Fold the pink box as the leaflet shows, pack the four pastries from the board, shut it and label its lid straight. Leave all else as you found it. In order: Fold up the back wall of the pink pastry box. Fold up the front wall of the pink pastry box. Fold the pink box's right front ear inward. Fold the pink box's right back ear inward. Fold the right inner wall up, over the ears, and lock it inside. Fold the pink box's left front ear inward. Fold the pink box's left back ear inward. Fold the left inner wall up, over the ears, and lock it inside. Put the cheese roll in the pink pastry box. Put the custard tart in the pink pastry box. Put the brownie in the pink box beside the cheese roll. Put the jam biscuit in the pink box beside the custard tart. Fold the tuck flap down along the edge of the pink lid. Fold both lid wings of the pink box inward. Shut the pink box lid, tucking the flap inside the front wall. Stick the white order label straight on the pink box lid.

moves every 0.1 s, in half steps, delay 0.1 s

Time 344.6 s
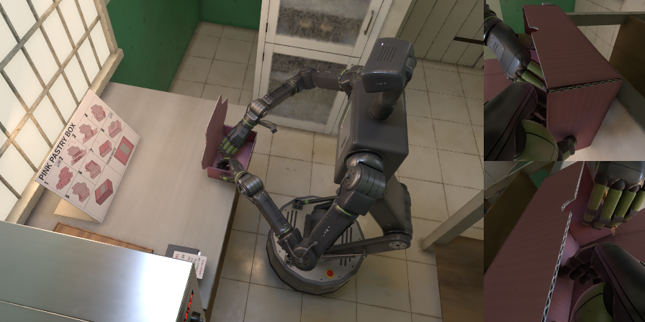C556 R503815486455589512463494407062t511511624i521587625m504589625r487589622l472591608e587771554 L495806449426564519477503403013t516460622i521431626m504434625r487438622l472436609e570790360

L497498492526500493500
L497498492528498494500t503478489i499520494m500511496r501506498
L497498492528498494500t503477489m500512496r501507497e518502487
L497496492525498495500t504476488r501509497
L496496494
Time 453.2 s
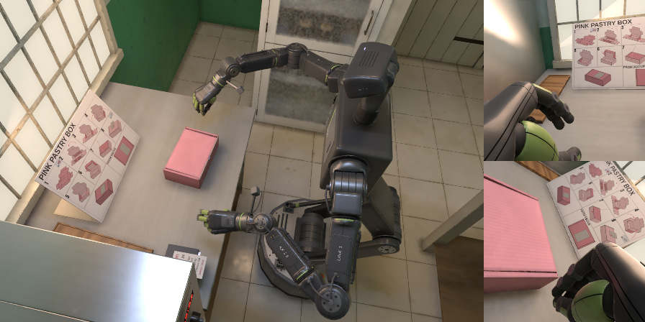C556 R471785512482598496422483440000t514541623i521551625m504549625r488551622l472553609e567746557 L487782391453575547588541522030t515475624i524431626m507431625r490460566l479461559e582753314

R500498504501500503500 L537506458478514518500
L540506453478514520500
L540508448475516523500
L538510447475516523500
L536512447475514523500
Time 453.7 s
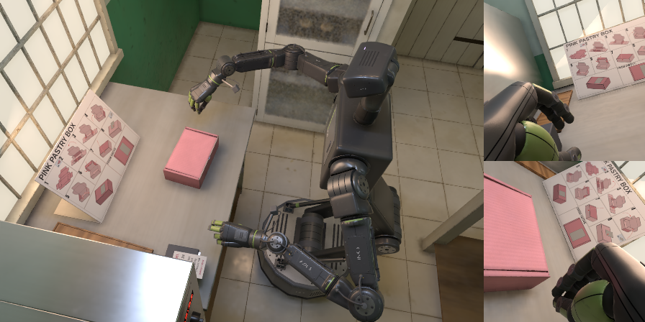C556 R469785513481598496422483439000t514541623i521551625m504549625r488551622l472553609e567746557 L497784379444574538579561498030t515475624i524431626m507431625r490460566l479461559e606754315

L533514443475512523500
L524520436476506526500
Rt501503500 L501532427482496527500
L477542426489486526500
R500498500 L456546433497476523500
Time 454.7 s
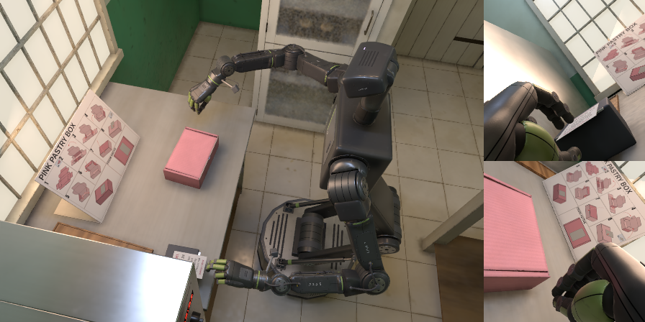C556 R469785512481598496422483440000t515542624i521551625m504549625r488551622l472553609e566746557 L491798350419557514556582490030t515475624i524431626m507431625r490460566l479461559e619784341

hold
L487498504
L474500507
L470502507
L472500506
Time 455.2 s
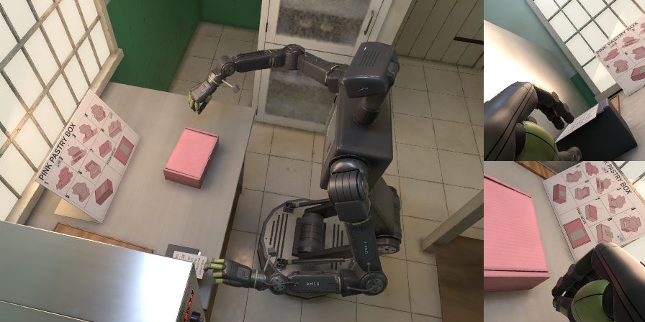C556 R469785512481598496422483440000t515542624i521551625m504549625r488551622l472553609e566746557 L488798350419557514557582490030t515475624i524431626m507431625r490460566l479461559e614785340

L472502506
L474500507
Rt501502499 L485498503
L497498501
L502498501
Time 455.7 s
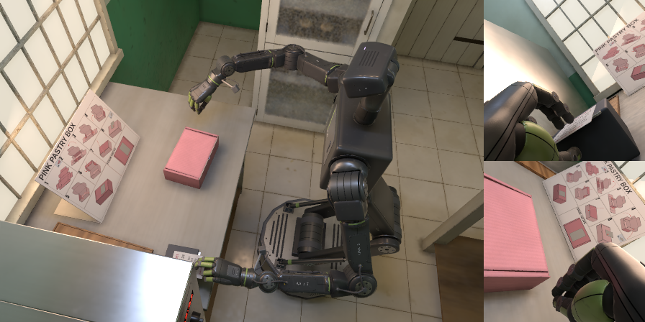C556 R469785512481598496422483439000t515541624i521551625m504549625r488551622l472553609e566746557 L481798352419557514557582490030t515475624i524431626m507431625r490460566l479461559e609786339

Lt500496500i500506500m500505500
hold
Lt500496500i500506500m500505500
Lt500497501i500506500m500505500
Lt500497500i500506500m500505500
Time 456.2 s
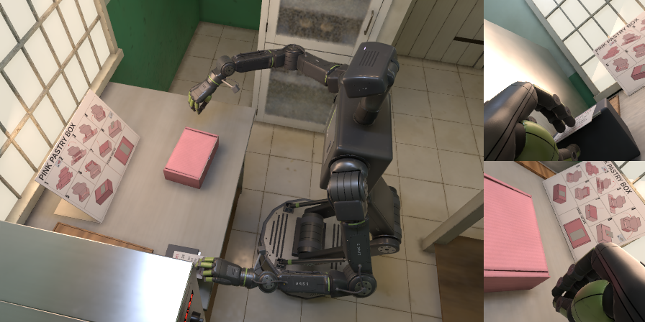C556 R469785512481598496422483440000t515541624i521551625m504549625r488551622l472553609e566746557 L481799352419557514557582490019t515471624i524438626m507437625r490460566l479461559e609786339

Lt500496500i500506500m500505500
Lt500495500i500502500m500505500
Li499501499m500505500
Lt500496500m500500499
Lt500495500
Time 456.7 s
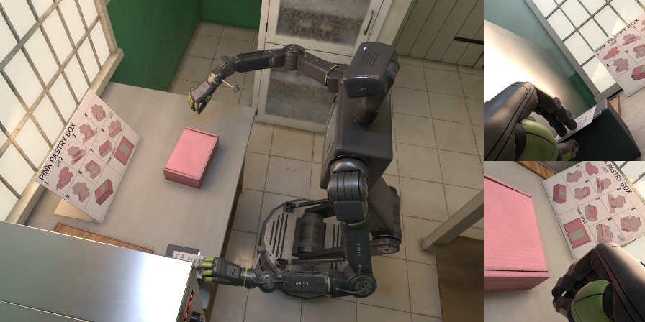C556 R469785512481598496422483440000t515541624i521551625m504549625r488551622l472553609e566746557 L481798352419557514556582490009t515465625i524441625m507441626r490460566l479461559e609786339

Lt500495500
Lt500495500
Rt501503500 Lt500495500
Lt500497499i500502500m500501500
Lt501494497i500504499m499503499r500500498l500500499
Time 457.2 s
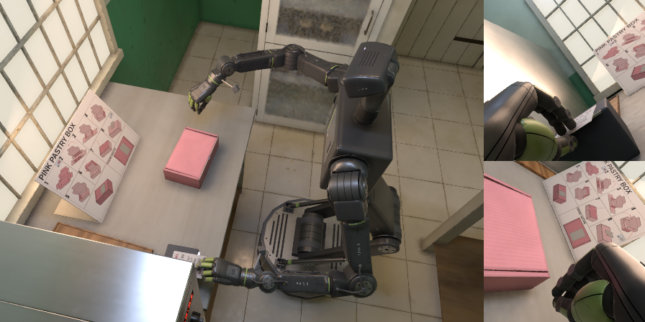C556 R469785512481598496422483439000t515541624i521551625m504549625r488551622l472553609e566746557 L481798352419557514557582490005t515460625i524440626m507440625r490460566l479461559e609786339

Rt501503499 Lr500500497l500500497
L504498500m500504499r500500497
L519490498r500500497l501500497
L534478495t500497499i499504498l501499498
L549458491t500497499i499506498m499504498r500499498
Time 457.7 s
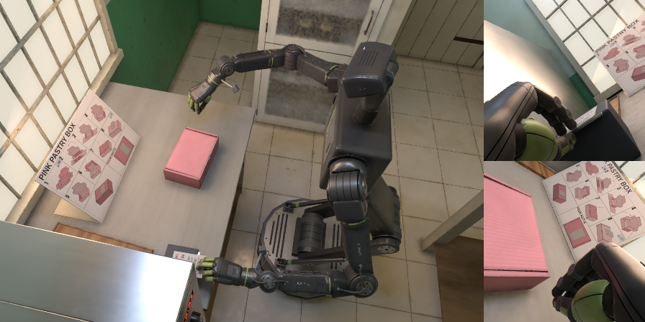C556 R469785512481598496422483440000t515542624i521551625m504549625r488551622l472553609e567746557 L484796351419557514557582490000t516457623i524442625m507442625r490460562l479461555e612785338

L550444494t500496499r500499498l500499498
L542438506t500495498r500499497l500500498
L528436523t501494498m500502499l500500498
Rt500502499 L500452554501502503500m500503499r500499497l500499498
L474472581501504503500t500495498i499503499
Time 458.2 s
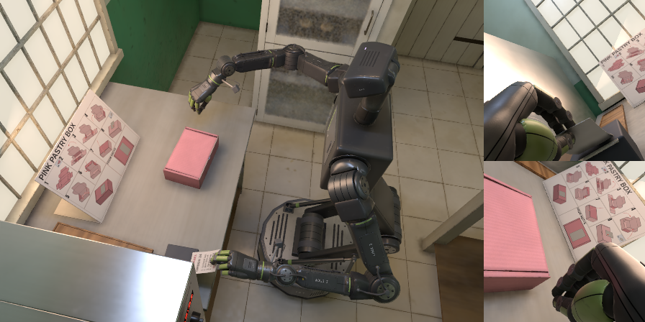C556 R469785512481598496422483439000t514541624i521551625m504549625r488551622l472553609e566746557 L493782356419557515556582490000t515456623i524444624m506443624r490459558l479460553e619775332

L464482594500504504500
L461486595500504504500r499499499l500499499e429524493
L461486595501504503500e420522495
L463484595501504503500
L465484596501504503500r500499499
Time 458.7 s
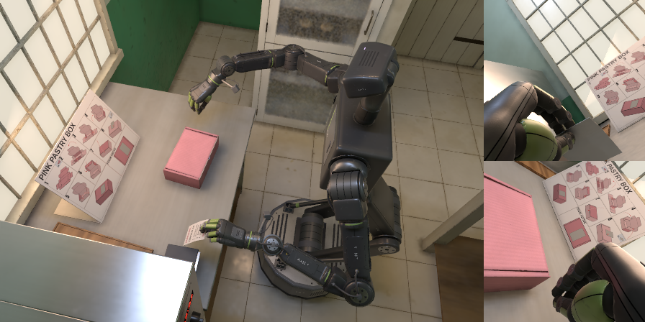C556 R469785512481598497422483440000t514541624i521551625m504549625r488551622l472553609e566747557 L482778382418555518553584489000t515456623i523444624m506444624r490458556l478458551e600782332

L463486595501504503500
Rt501503499 L463486595501506503500
L463484595
L464486594501504503500e419528553
L465484595501506503500e424526562
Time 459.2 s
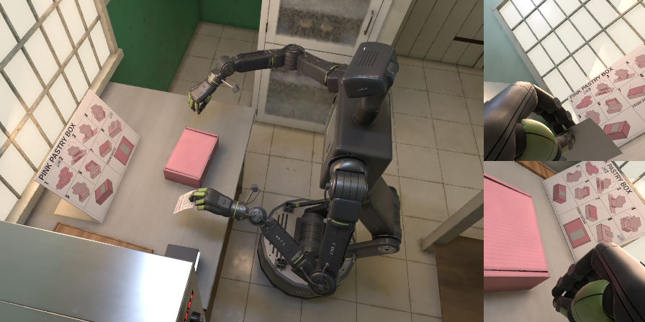C556 R469785513481598496422483440000t514541624i521551625m504549625r488551622l472553609e567747557 L471774409418553521551585487000t515456623i523444624m506444624r490457556l478458551e577791344

L464484594501506503500t500495499e430524572
L464486594501504503500e434518577
L468488594501504503500
L476488596501504503500i499504498m500504498
L489492593t500495498
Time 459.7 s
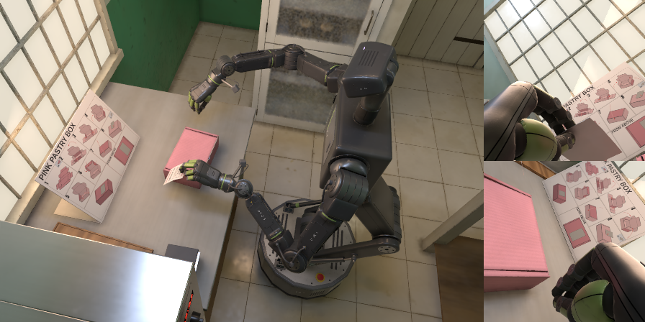C556 R469785513481598496422483440000t514541624i521551625m504549625r488551622l472553609e567746557 L462771435417551524549586486000t515456623i523444624m506444624r490457556l478458551e560797366

L500498592501502503500i499504499
L512502587e489508571
L523506583500502500500e481498546
L529508580e471490530
L531510576t500494498m500503499e469486529
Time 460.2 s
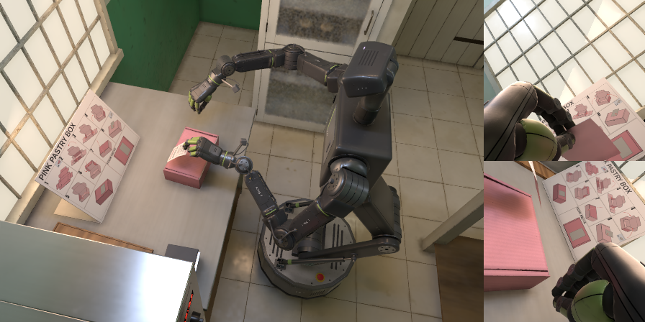C556 R469785513481598496422483440000t514541624i521551625m504549625r488551622l472553609e567747557 L465773460417550525548586485000t515456623i523445625m506444624r490457556l478458551e555798383

L532510574e483492543
L531508572e500500554
L520504544
hold
hold
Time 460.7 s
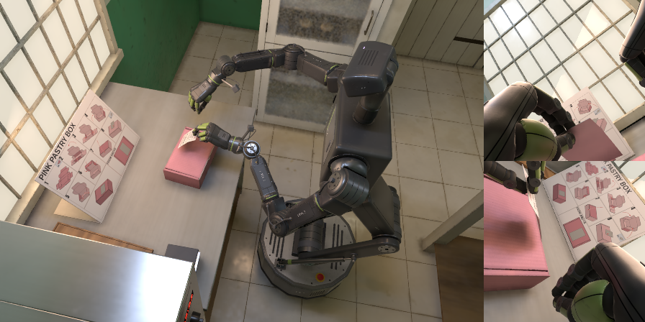C556 R469785513481598496422482440000t514541624i521551625m504549625r488551622l472553609e567746557 L471775475417550525548586485000t515456623i523445625m506444624r490457556l478458551e554797392

hold
hold
hold
hold
hold
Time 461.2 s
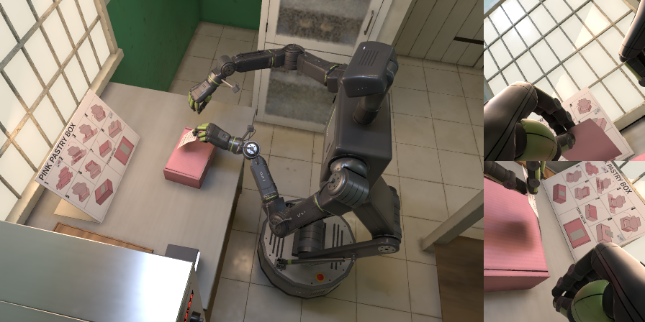C556 R469785513481598496422482440000t514541624i521551625m504549625r488551622l472553609e567746557 L471775474417550525548586485000t515456623i523445625m506444624r490457556l478458551e554797392

L502496496
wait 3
L501506494500508500500
L501514489500514500500
L501520489502512501500
L503524495
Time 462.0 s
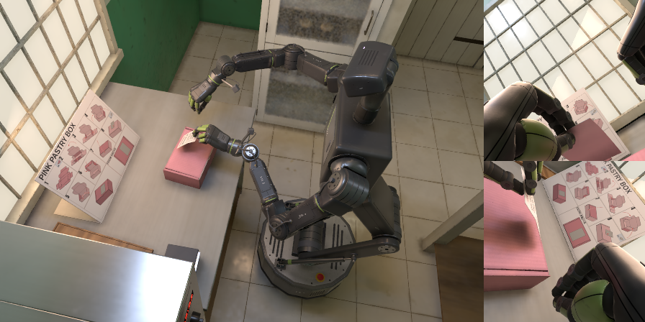C556 R469785513481598496422482440000t514541624i521551625m504549625r488551622l472553609e567746557 L471777473419550531547586482000t515456623i523445625m506444624r490457556l478458551e554797387

L507528495
R500498491 L512530495
R487504455506496496500 L515530492
R472510414511494492500 L518530491
R464514394513494491500e427492432 L514530489
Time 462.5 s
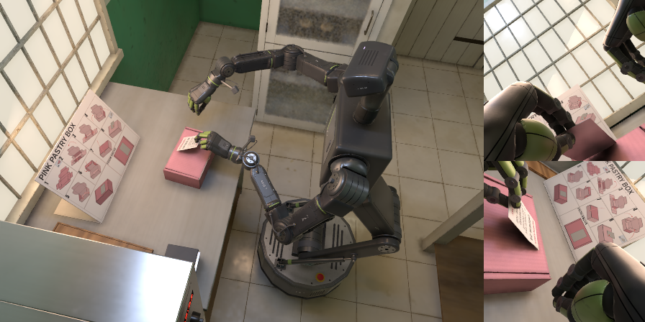C556 R467786507483598498423486438000t514541624i521551625m504549625r488551622l472553609e560746551 L473785472419550532547587482000t515456623i523445625m506444624r490457556l478458551e559800385

R464514394513494493500e430486426 L513530491
R467512398513494493500e434490417 L514528494
R470514404513494493500e443492413 L513526496
R479524431509496496500 L506514496
R488532462 L503502499
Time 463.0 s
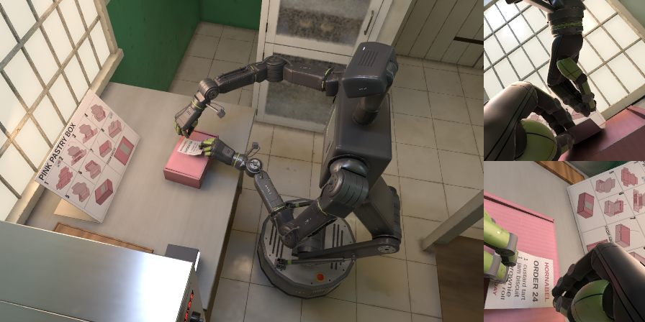C556 R458791480490599509426499432000t514541624i521551625m504549625r488551622l472553609e543744530 L476794471419550532547587482000t515456623i523445625m506444624r490457556l478458551e563801384

R497536487500498500500
R501528498
R502514501
Rt501503499
hold
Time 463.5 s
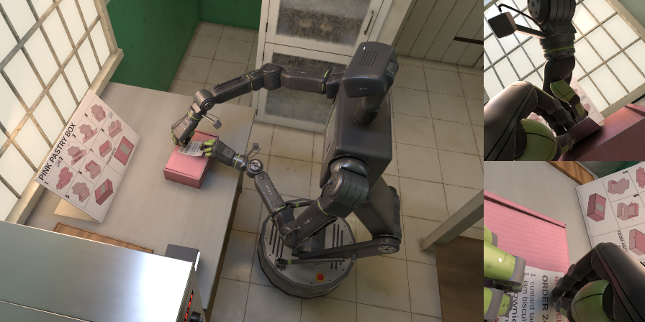C556 R456797477490599509427499432000t514541624i521550625m504549625r488551622l472553609e543747528 L476794471419550532547587482000t515457623i523445625m506445624r490457556l478458551e563801384

Rt501503499i500499500
Li500505498m500503498
Lt500495499i500504499m500502499
Rt501503499 L501496498t500498500i500501500m500501500
L501494498t500501500i499499500m500499500
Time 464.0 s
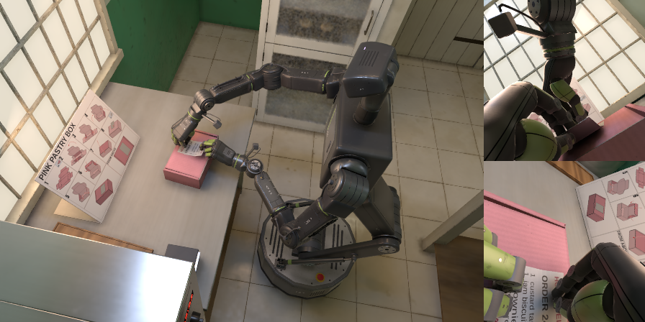C556 R456797477490599509427499432000t514540624i521549625m504549625r488551622l472553609e543747528 L476794471419550532547587482000t515457624i523445625m506445624r490457556l478458551e563801384

L500492500t500503500i500497500m500497500
L500490500t500500499i499500500m499500500
L503490499t500501500i500499500m500498500
R505508503503500499500 L503492499t500508500i500496500m500496500r500501502l500501501
Ri501501500 L503492499t500511500m500496501r500502504l501502503
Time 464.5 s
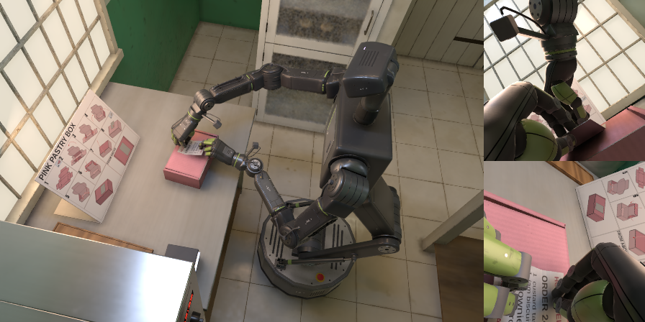C556 R456797477490599509427499432000t514540624i521549625m504549625r488551622l472553609e543747528 L476792471419550532547587482001t515459624i523443625m506443624r490457556l478458551e563801384

Rt500503499 Lt500511500i501496500m500497501r500501503l501502506
Lt500507500m500498501r500501506l500501504
Lt500504500
Lr500500504l500500502
Lr500500502
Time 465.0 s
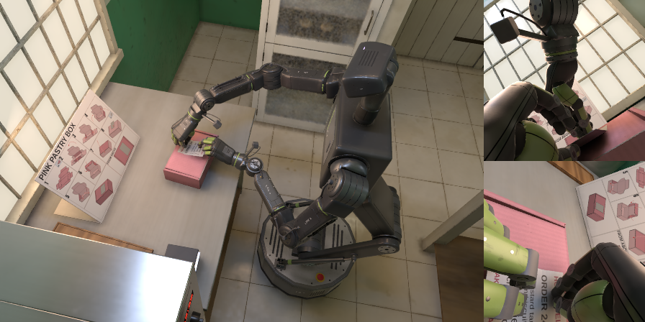C556 R456797477490599510427499432000t514540624i522550625m504549625r488551622l472553609e543747528 L476791471419550532547587482019t515473624i524438625m506438625r490459563l478460556e563801384

R504510500 Lt500499500r500500502
L505498498t500498500l501500501
Rt501502499 L508500497t501497500
L511498496t501497500r500501501l500500501e498498490
L512498495t501497500e498498490
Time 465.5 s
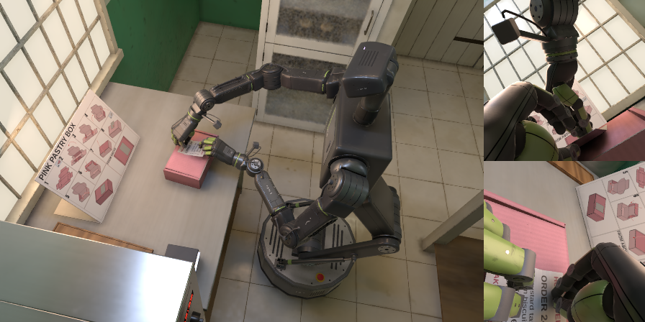C556 R456797476490599510427499432000t514540623i522549625m504549625r488551622l472553609e543747528 L477792470419550532547587482017t515471624i524438625m506438625r490459566l479460558e563801383

L512496495l500501501e504502493
L512498495t500499500
L511498496
L511500496t499500500
L511498496
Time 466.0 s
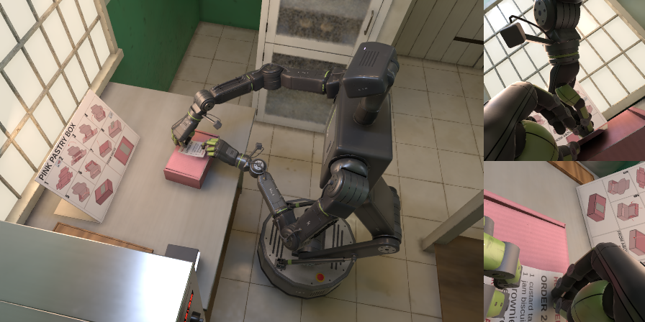C556 R457797476490599510427499432000t514540623i522549625m504549625r488551622l472553609e543747527 L480792469419550532547587482016t515469624i524438625m506438625r490460566l478461559e565802382

L511498496
L512498495
L513500493
L515498492
L516498495
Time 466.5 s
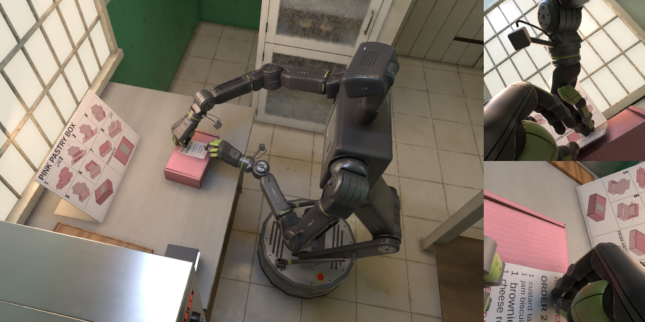C556 R457797476490599510427499432000t514540623i522549625m504549625r488551622l472553609e543747527 L483791468419550532547587482016t515469624i524438625m506438625r490460566l478461559e567802380

L511498496
hold
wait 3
Rt500502499
L501500503
hold
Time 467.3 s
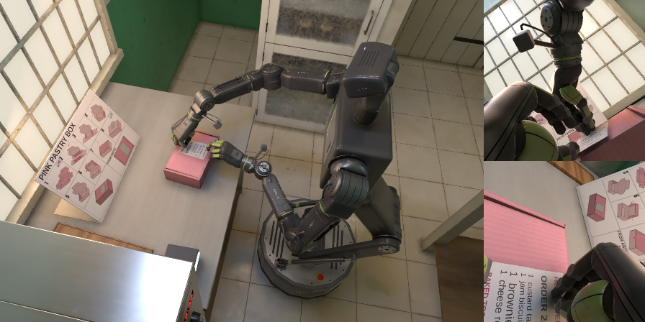C556 R457797476490599510427499432000t514540623i522549624m504549625r488551622l472553609e543747527 L484791467419550532547587482016t515469624i524438625m506438625r490460566l478461559e568802379

L500498500
hold
hold
L500490478496506494500t500502500i500497500m500497500
R505506503 L500482455494512490500t500505500i500495500m500495500
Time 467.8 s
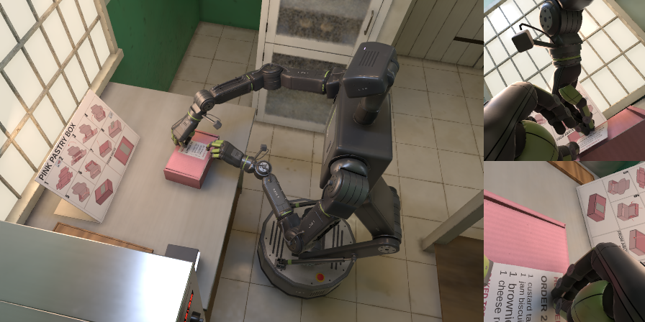C556 R456797476490599510427499432000t514540623i522549624m504549625r488551622l472553609e543747527 L484791467420551532547586481016t515469624i524438625m506438625r490460566l478461559e567802377

R511492501 L495476444495514488500e466470420
R520478497501502498500 L485476441496514487500t500505500i500495500m500495500e457460417
R539476489500502500500t501503500 L471476434495510488500e455450417
R557490484i499499500 L461476426495508488500t500505500i500495500m500495500
R545512487 L456476424493506487500m500497500
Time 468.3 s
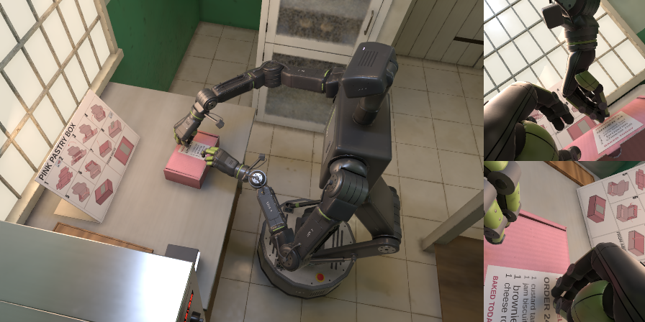C556 R463794475491599510426500432000t514541623i522551625m504549625r488551622l472553609e546746533 L480786451430561537554579471029t515475624i524431625m506431625r490460566l478461559e557790355

R522528493 L454476423493506487500t500505500i500495500m500496500
R507522499i500498499 L451476424493506487500m500497500
L454478427495506488500
L473486455496504494500
R506504501
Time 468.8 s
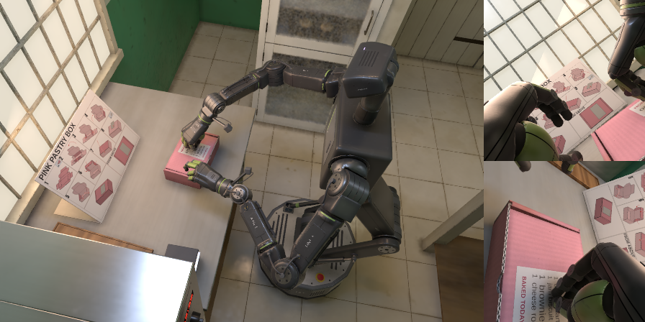C556 R466797473490599510426500432000t514541624i521550625m504549625r488551622l472553609e547748534 L467780430439570537560571463040t515480624i524426625m506426625r490460566l478461559e549772337

R511490501
R519476498
R536476491
R552492486
R539514489t501503499
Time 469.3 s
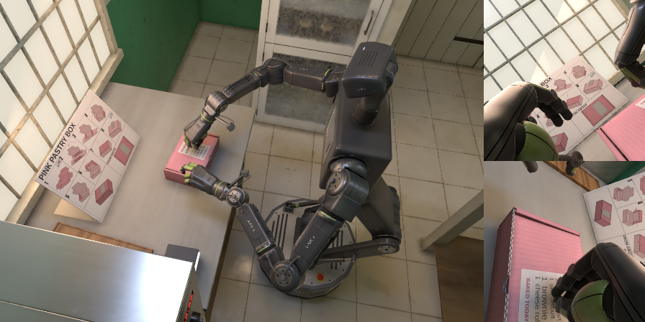C556 R472794472491599510426500432000t514541624i522551625m504549625r488551622l472553609e549748538 L467780430440571537560571463040t515481624i524425625m506426625r490460566l478461559e550772337

R518528496 L502498501
R505522498
hold
R504506502
R504502502
R504478502e499484506
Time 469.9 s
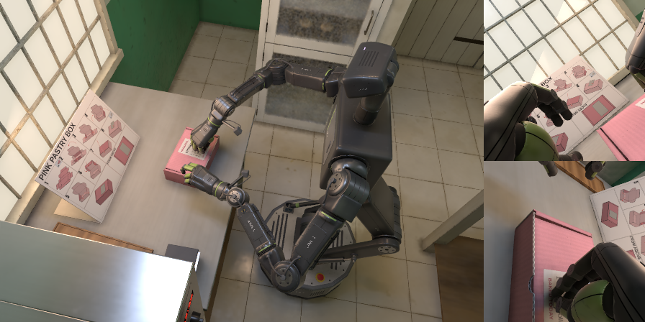C556 R476797471490599510426500432000t514541624i522550625m504549625r488551622l472553609e550750538 L467780430440571537560571463040t515481624i524425625m506426625r490460566l478461559e549772337

R506452510499500502500t501502499m501500500e500472513
R517444538494502508500t500496500i500505501m500506501r499506501l499505501
R530456569487504512500t500486501i501516501m500515501r500511500l499515501
R537468591482504513500t500479501i500521501m500518501r500522501l499520500
R538472598481504515500t501483501i499516500m500519500r501517500l501516499
